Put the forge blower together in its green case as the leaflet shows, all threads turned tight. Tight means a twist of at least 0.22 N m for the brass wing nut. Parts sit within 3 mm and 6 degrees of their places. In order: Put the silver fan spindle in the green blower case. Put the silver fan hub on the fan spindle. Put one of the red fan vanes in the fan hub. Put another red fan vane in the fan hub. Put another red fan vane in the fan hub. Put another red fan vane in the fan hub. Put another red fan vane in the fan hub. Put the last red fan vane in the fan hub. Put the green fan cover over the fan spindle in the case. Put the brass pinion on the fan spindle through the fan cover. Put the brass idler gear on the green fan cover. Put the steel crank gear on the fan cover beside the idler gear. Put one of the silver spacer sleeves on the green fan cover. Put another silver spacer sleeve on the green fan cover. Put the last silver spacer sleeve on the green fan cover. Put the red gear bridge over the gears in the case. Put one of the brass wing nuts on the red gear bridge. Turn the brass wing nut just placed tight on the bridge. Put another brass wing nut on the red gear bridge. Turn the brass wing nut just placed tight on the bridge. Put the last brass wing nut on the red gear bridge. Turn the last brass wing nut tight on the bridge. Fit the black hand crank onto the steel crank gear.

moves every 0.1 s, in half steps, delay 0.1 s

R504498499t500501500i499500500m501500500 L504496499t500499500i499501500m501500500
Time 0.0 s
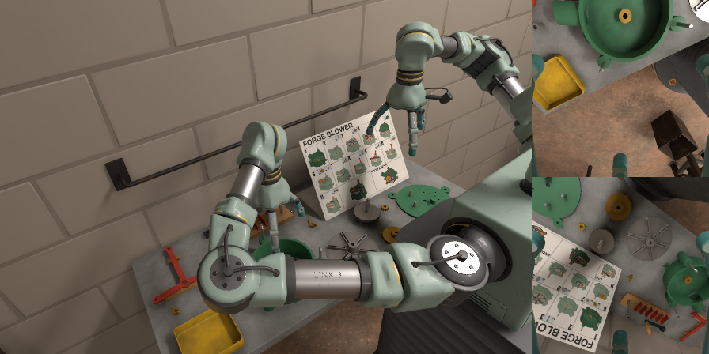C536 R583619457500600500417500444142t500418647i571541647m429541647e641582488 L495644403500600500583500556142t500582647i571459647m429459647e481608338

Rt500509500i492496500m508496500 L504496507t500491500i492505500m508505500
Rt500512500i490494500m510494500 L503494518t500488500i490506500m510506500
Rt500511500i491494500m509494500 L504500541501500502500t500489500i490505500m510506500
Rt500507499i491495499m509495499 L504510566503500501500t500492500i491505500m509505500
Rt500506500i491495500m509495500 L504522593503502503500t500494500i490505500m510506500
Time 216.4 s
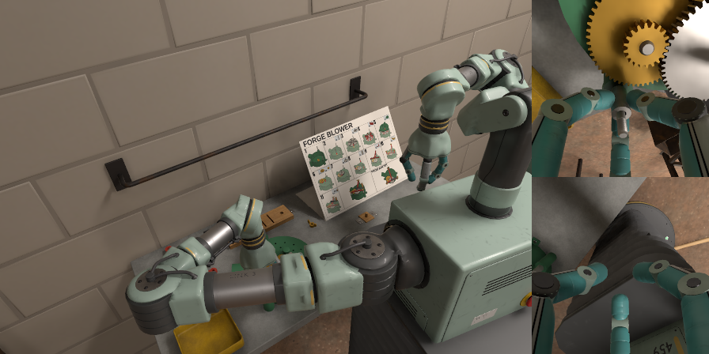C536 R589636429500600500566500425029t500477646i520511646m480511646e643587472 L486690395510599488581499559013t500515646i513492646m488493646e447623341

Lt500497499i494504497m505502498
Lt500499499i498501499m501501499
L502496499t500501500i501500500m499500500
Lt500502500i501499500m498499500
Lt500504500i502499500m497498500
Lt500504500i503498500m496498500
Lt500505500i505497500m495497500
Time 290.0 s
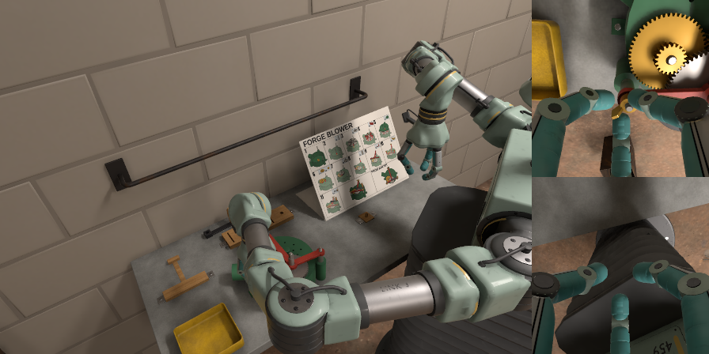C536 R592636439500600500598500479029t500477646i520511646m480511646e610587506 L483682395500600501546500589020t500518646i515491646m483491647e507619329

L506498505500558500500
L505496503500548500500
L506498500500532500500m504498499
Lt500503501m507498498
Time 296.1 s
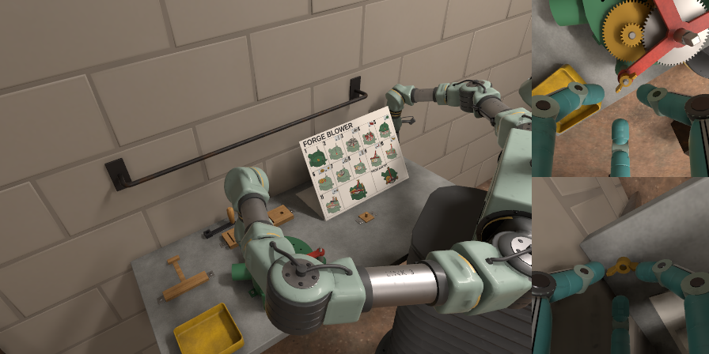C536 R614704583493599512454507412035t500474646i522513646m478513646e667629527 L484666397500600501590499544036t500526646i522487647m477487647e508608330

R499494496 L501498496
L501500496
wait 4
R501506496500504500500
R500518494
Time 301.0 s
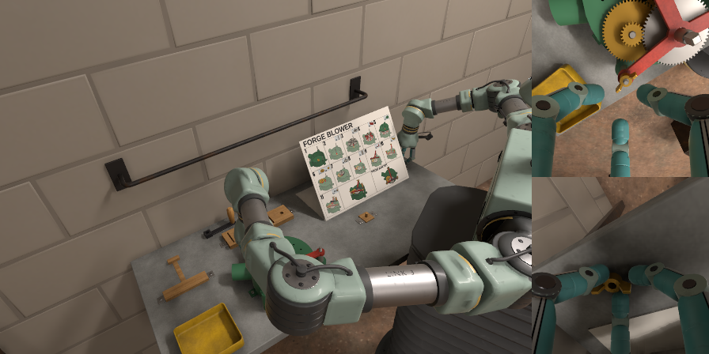C536 R625712562493599512452507413024t500479646i516509645m483510645e687629523 L484666397500600501590499544036t500526646i522487647m477487647e508608330

Rt500497500m497502501
Ri503502501
R499496498500502500500t500499500i503502501m499501501
R500496500498514501500
R498498501496526501500i503502501
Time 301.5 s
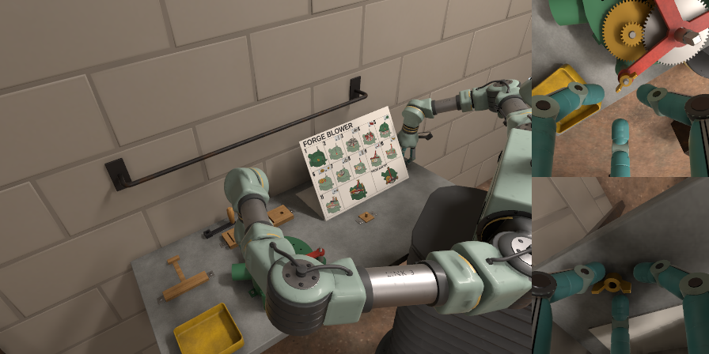C536 R625712562493599512452507413032t500475646i520512646m479512646e687629523 L484666397500600501590499544036t500526646i522487647m477487647e508608330

R499498503492538502500
R499500503492544502500i502502501
R497500503492548500500
R497500503492550500500
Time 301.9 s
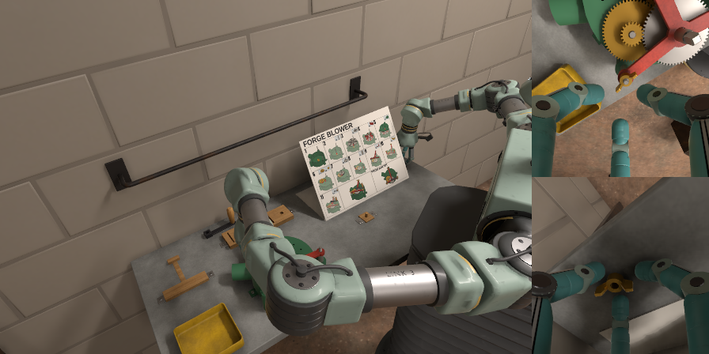C536 R625712563494599510438504422034t500475646i522512646m478513647e686629523 L484666397500600501590499544036t500526646i522487647m477487647e508608330

R497500503492552500500i501502502e473500508
R497500503492552500500
R497500503491552499500i501503502
R497502503491552499500
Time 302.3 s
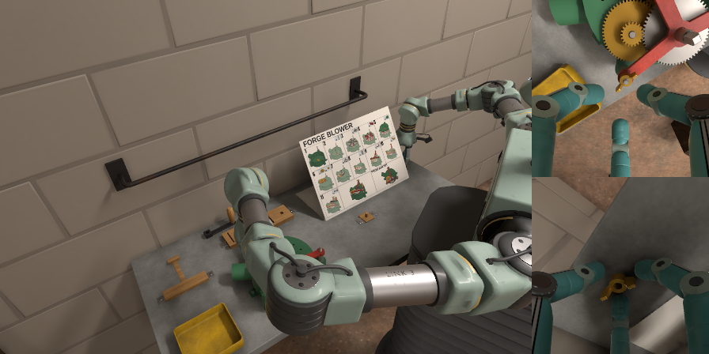C536 R625712564496600506419501442034t500475646i523511647m478513647e683629524 L484666397500600501590499544036t500526646i522487647m477487647e508608330

R495502504493550498500i501504501
R497502503493548498500
R496502501495544497500i500505501
R498502501495538497500
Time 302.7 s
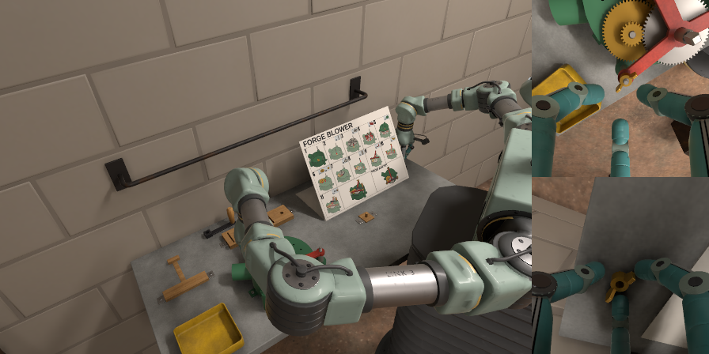C536 R624712564498600502406499466034t500475646i523511647m478513647e680630525 L484666397500600501590499544036t500526646i522487647m477487647e508608330

R498500501497526499500
hold
Ri500504500
R502500499502502499500
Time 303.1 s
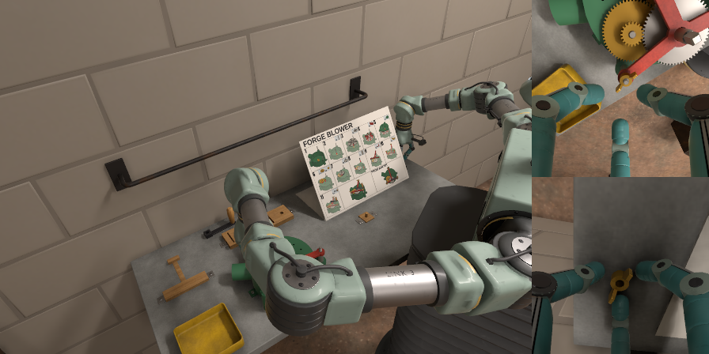C536 R624712564500600500402500482034t500475646i522513647m478513647e678630525 L484666397500600501590499544036t500526646i522487647m477487647e508608330

hold
R501500497
hold
Ri501501501m499500500
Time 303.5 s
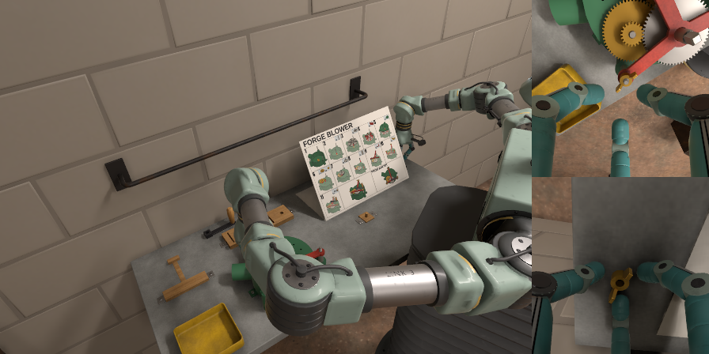C536 R624712565500600500401500483034t500475646i522514646m479513647e678630525 L484666397500600501590499544036t500526646i522487647m477487647e508608330

hold
hold
R502502499i501501501
Ri501500501
R502502499500500500500
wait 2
Ri502500501
hold
Rt500504500i497497500m504498500
Rt500505500i496497500
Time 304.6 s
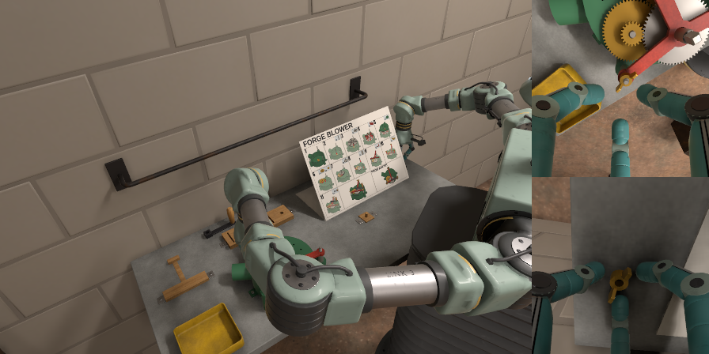C536 R624712565499600500401499484034t500475646i521513647m478512646e678630525 L484666397500600501590499544036t500526646i522487647m477487647e508608330

Rt500505500m504498500
Rt500505500i496497500m504498500
Rt500505500i496497500m504498500
Rt500505500i496497500m504498500
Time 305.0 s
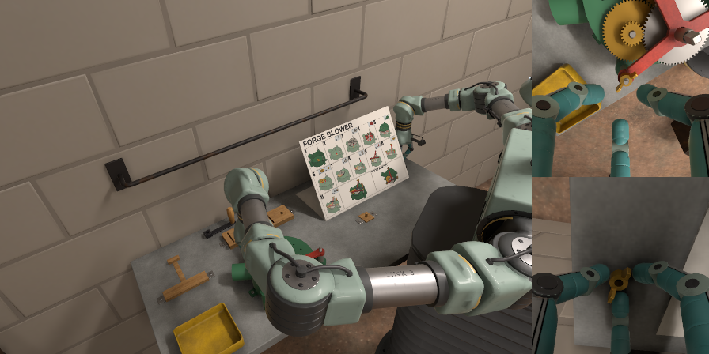C536 R624712565499600500401500484025t500481646i518511647m482510647e678630525 L484666397500600501590499544036t500526646i522487647m477487647e508608330

Rt500505500i496497500m504497500
Rt500501500i496497500m504497500
Rt500499500i495497500m500499500
Ri495497499
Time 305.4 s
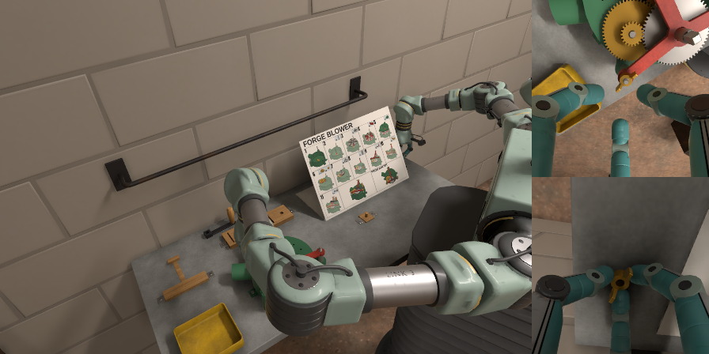C536 R624712565500600500401500484017t500484647i515508647m486508647e678630525 L484666397500600501590499544036t500526646i522487647m477487647e508608330

Ri494497499
Rt500505498i496498498m505497498
Rt500508497i493496496m510495496
Rt500509497i494496496m510494495
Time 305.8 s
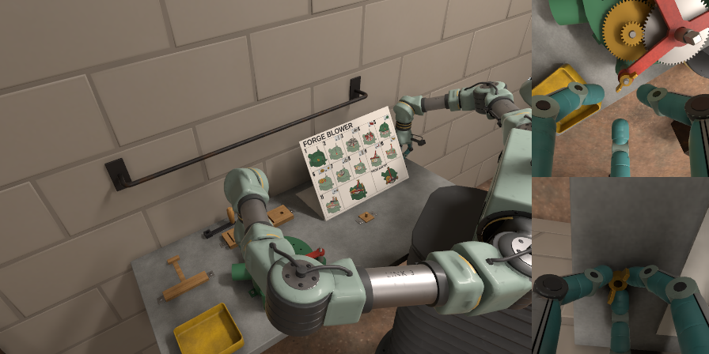C536 R624712565500600500401500484015t500484647i511507647m486508647e678630525 L484666397500600501590499544036t500526646i522487647m477487647e508608330

Rt500507497
R501496497
R501490497m508493496
R501482497
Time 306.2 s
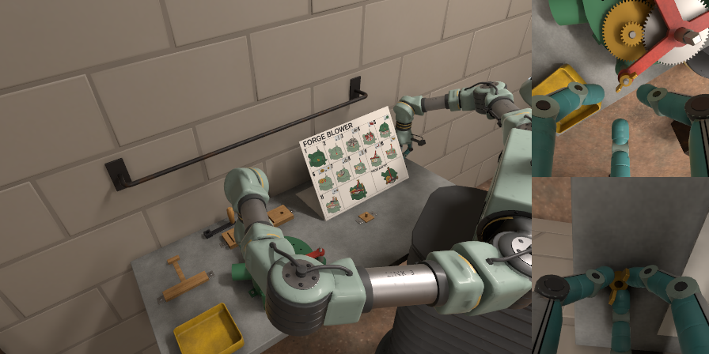C536 R624712565500600500401500484013t500485646i511507646m487508646e678630525 L484666397500600501590499544036t500526646i522487647m477487647e508608330

R501476497
R501470497
R501472497
R501478497
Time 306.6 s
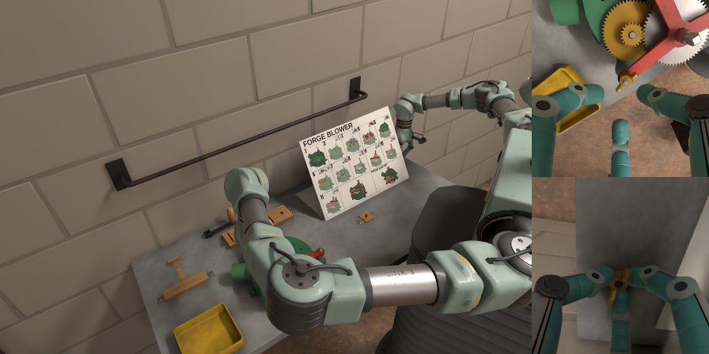C536 R624709565500600500401500483013t500485646i511507646m487508647e679629525 L484666397500600501590499544036t500526646i522487647m477487647e508608330

hold
Rm507492495
hold
hold
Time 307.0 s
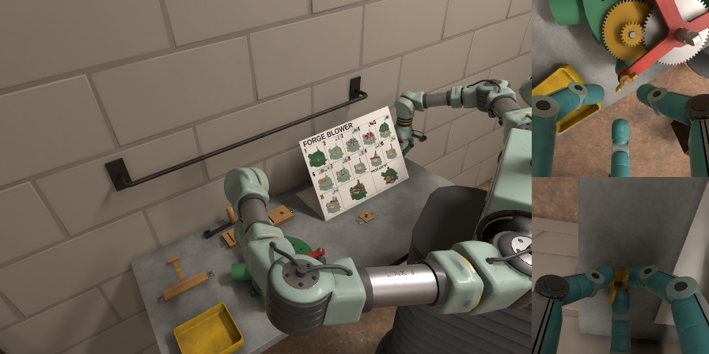C536 R624708565500600500401500483013t500484646i511507646m487508647e680629525 L484666397500600501590499544036t500526646i522487647m477487647e508608330

R510478491500494500500
R521458481502484499500
R544432461502468499500
R564416442501454502500
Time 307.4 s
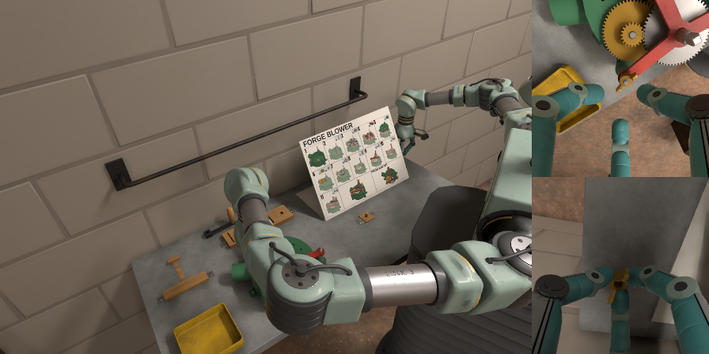C536 R625704563500600501402500479013t500484647i511506646m487507646e681628524 L484666397500600501590499544036t500526646i522487647m477487647e508608330

R573408427500446500500 L501496496
R571410419500440500500
R548418412500438500500
R520426404497436499500i496497498
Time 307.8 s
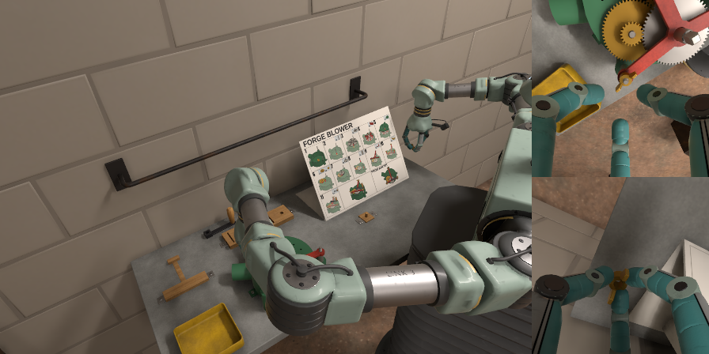C536 R636691553499600501412500452013t500484647i511506646m487507646e696623519 L484666397500600501590499544036t500526646i522487647m477487647e508608330

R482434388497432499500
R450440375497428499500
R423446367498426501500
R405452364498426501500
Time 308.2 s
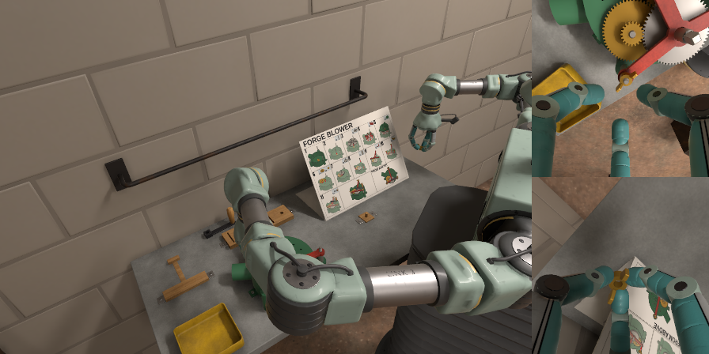C536 R633681535499600500436500423013t500484647i511506646m487507646e702622516 L484666397500600501590499544036t500526646i522487647m477487647e508608330

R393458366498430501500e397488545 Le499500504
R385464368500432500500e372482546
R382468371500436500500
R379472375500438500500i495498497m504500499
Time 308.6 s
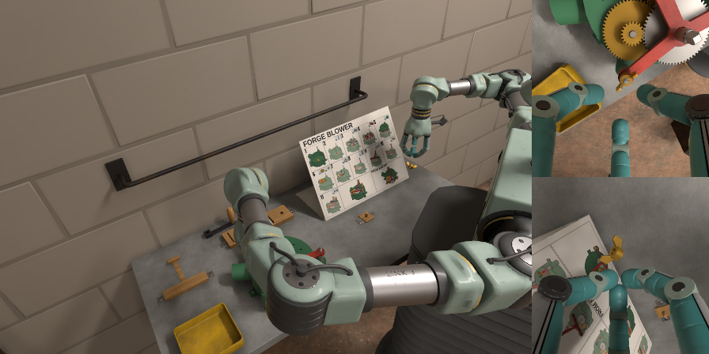C536 R616675515499600500469500405002t500490644i508504644m492502643e689620522 L484666397500600501590499544036t500526646i522487647m477487647e508608330

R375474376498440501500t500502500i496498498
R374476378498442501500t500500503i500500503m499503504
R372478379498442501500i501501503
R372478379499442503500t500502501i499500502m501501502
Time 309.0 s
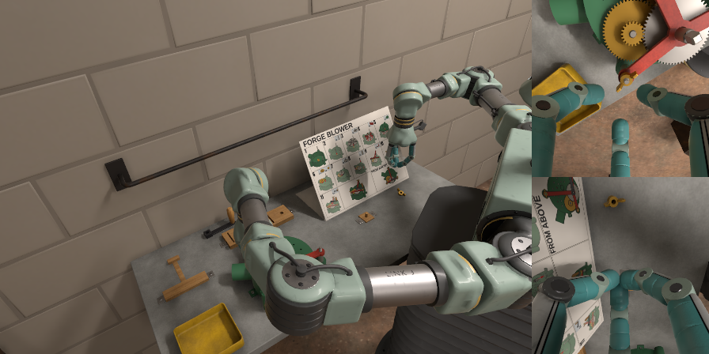C536 R596671496500600499502499400002t500490646i507504646m492504645e663617527 L484666397500600501590499544036t500526646i522487647m477487647e508608330

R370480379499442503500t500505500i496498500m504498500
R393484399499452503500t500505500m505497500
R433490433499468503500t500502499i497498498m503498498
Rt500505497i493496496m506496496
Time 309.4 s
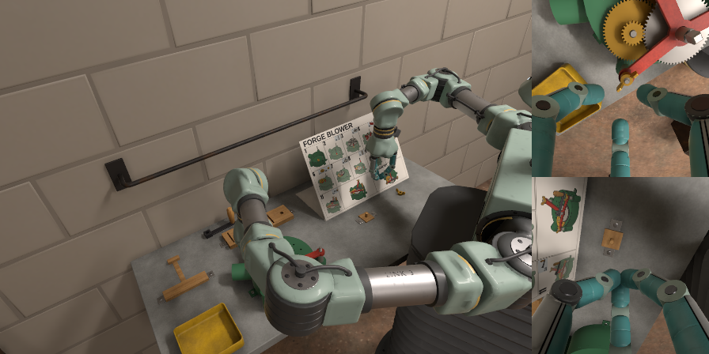C536 R576668479500600499531499405000t500492648i507504648m493504648e634615524 L483666397500600501590499544036t500526646i522487647m477487647e508608330

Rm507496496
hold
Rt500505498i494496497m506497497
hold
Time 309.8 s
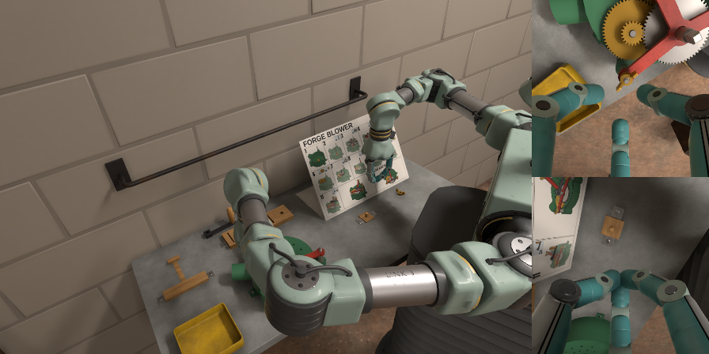C536 R574668476499600499535499406000t500492647i506504647m493504647e628614523 L484666397500600501590499544036t500526646i522487647m477487647e508608330

hold
R502490499t500499499i499500498m500500498
R502482499502500499500t500484500i513508500m487508500
R502488499t500473501i524514500m481511500
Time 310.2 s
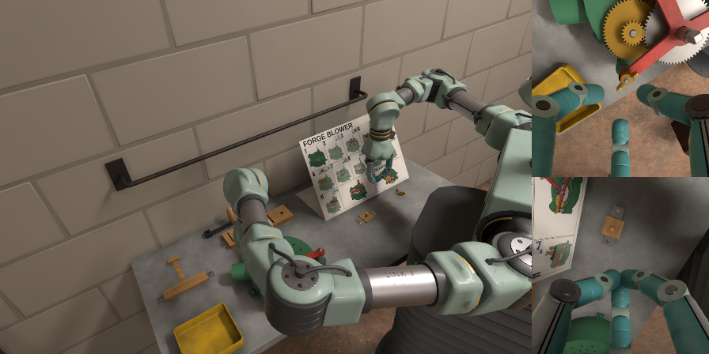C536 R574668476499600498535499406001t500491647i507504647m492504646e629614523 L484666397500600501590499544036t500526646i522487647m477487647e508608330

R501502497503500497500t500479499i525514500m476514500
R502510499t500484499m483510500
R502508499
hold
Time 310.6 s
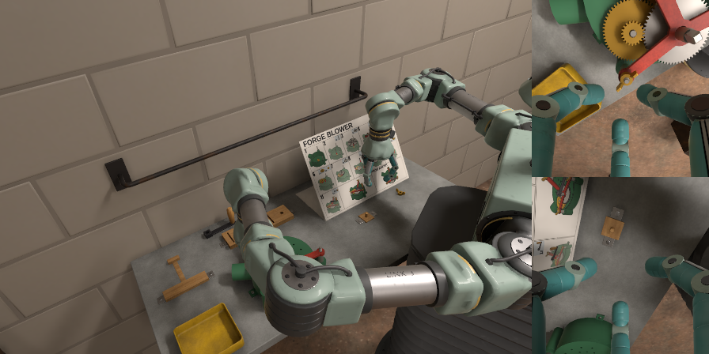C536 R574668476500600500535500406055t500465646i531518647m469518647e627613522 L484666397500600501590499544036t500526646i522487647m477487647e508608330

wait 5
R504500501
hold
hold
hold
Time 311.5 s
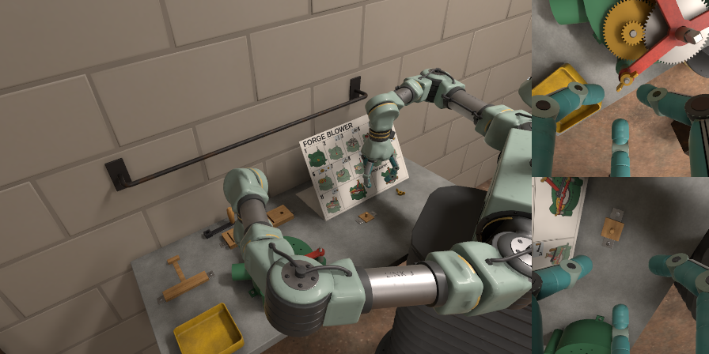C536 R574668477500600500535500406060t500462646i533519646m467519647e628614522 L484666397500600501590499544036t500526646i522487647m477487647e508608330

hold
R511496507500496500500t500506500i494497500m506497500 L508488491
R519498515500492500500t500512500i490494500m510494500 L514480483
R535510531501484502500t500512500i490494500m510494500 L525478467
R549524543501476502500t500502499i496498499m504498499 L536484453
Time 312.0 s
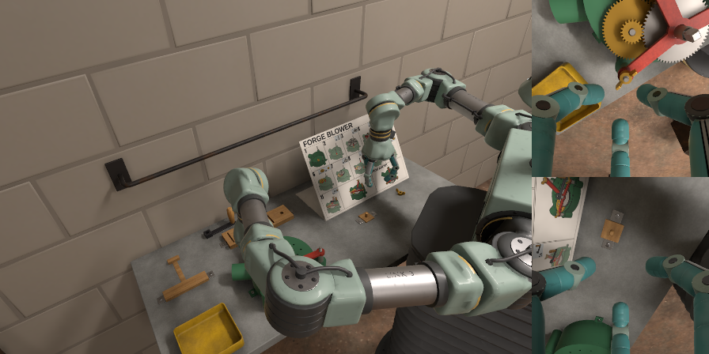C536 R575668477500600500536500407049t500468647i529516646m472517647e629614523 L484665396500600501590499544036t500526646i522487647m477487647e508607329

R561540554501466502500t500506498i492495497m508495497 L541492443498500501500
R567550561500460500500t500501500i499499500m502499500 L541498443
R568554563500454500500t500505499i496498499m505497499 L532508456
R568556563500452500500t500505499i495497498m505497498 L522514470
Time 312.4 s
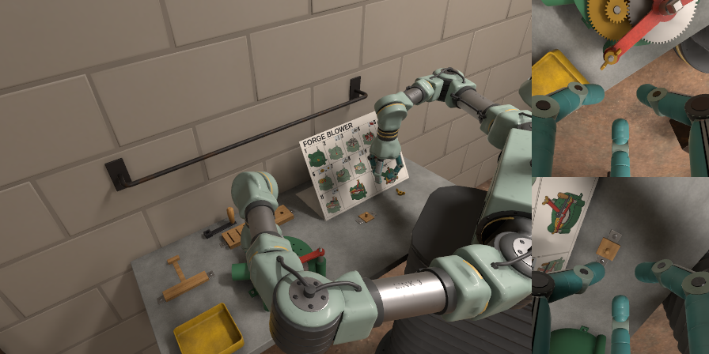C536 R584674485499600500550500414032t500475645i521512645m480512645e641616526 L489664388500600500590500544036t500526646i522487647m477487647e510607320

R567554561500452500500t500499500i500500501m500500501
R567554559500452500500t500501500i497499500m503498500 L506506492
R567554559500452500500t500497502i504502502m496502502
R567554559500452500500
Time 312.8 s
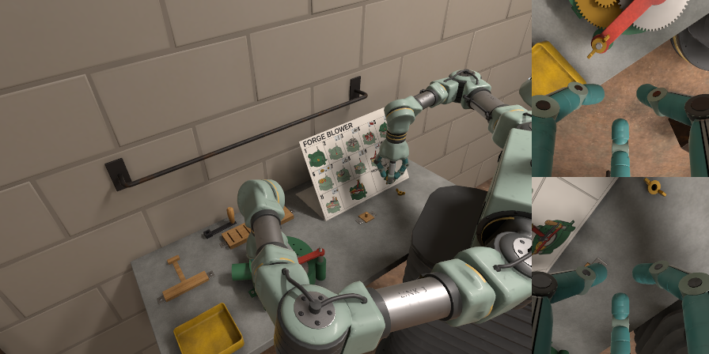C536 R594683495500600499571500430028t500477645i519511645m482511646e656620528 L492666384500600500590500544036t500526646i522487647m477487647e511608316

R567558559500452500500t500498501 L504498499
R565562559500454500500
R558568551503458501500m499501500
R549570541503464501500
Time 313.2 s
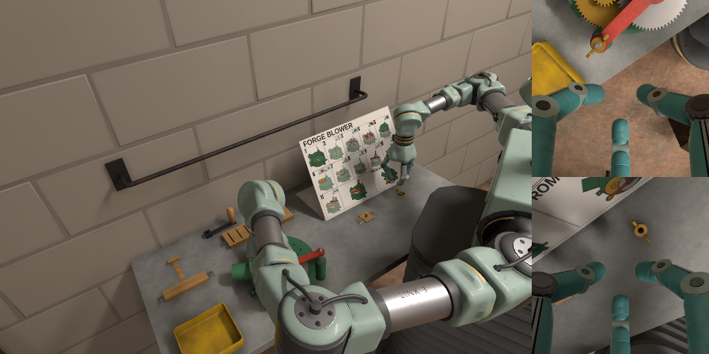C536 R604692504500600499587500450033t500475647i522512646m479512646e670623527 L492666384500600500590500544036t500526646i522487647m477487647e512608316

R532564528502474499500
R517554515500484500500
R508534506
hold
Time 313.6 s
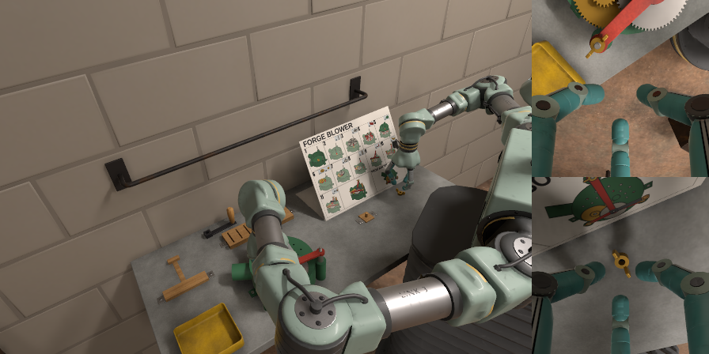C536 R610703510500600500594500465034t500475647i522512646m479513646e676626526 L492666384500600500590500544036t500526646i522487647m477487647e511608316

hold
hold
R501498497
hold
hold
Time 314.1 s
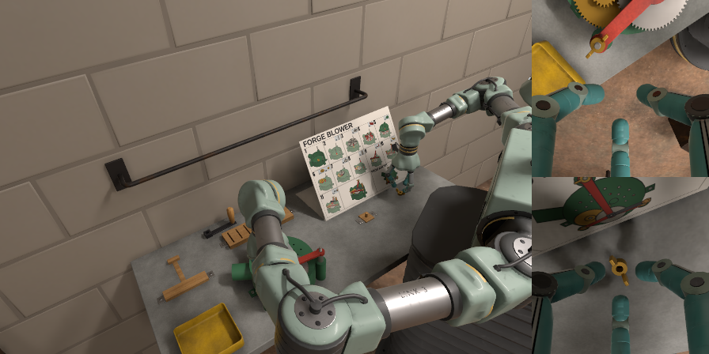C536 R610705510500600499594500466034t500475647i522512646m479513646e677627526 L492666384500600500590500544036t500526646i522487647m477487647e511608316

hold
hold
R499496498
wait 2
R501508497502500499500
R501518496
R501528496
R501530497
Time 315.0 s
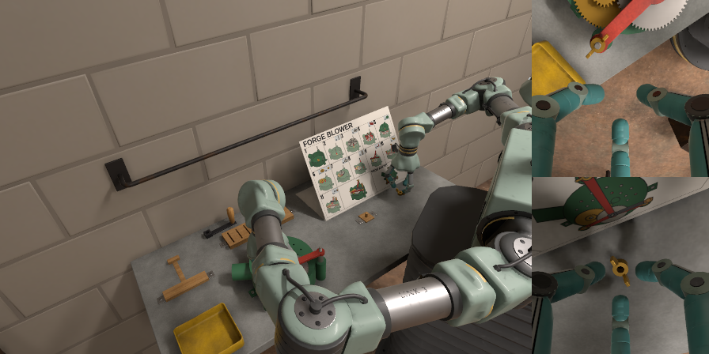C536 R610706510500600500594500466034t500475647i522512646m479513646e676627526 L492666384500600500590500544036t500526646i522487647m477487647e511608316

R501530497
R502526499
R502518499
hold
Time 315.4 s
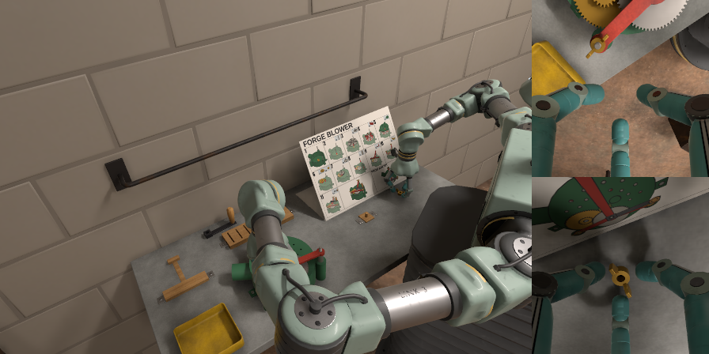C536 R610711509500600500594500467034t500475647i522512646m479513646e675629526 L492666384500600500590500544036t500526646i522487647m477487647e511608316

hold
hold
Rt500504500i497499500m503498500
Rt500505500i496498500
Rm504498500
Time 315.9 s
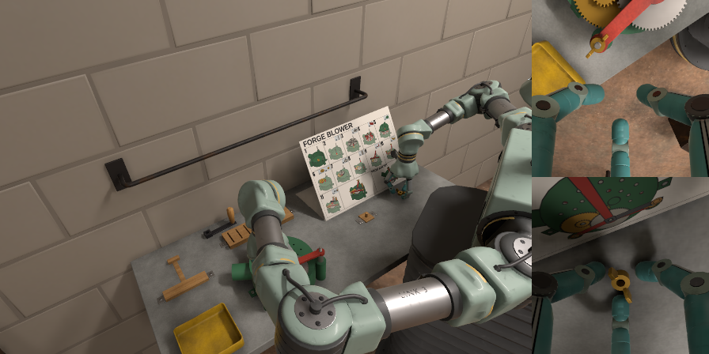C536 R610712509500600500594500466033t500476647i521512646m479512646e675630526 L492666384500600500590500544036t500526646i522487647m477487647e511608316

Rt500505500i496498500m504498500
Rt500505500i496498500m504498500
Rt500505500m504498500
Rt500505500i496498500m504497500
